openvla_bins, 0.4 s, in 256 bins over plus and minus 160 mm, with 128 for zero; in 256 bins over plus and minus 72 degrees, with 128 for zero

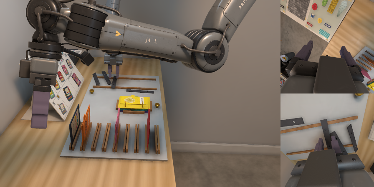R -144 -99 1448, -3 88 48, -100 -4 0, 29. L -212 47 564, -14 98 13, -31 -17 93, 94. Base. Camera 1496, 4 -88 -48

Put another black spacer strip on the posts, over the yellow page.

128 145 143 128 128 128 78 128 128 128 128 128 128 255 128 128 128
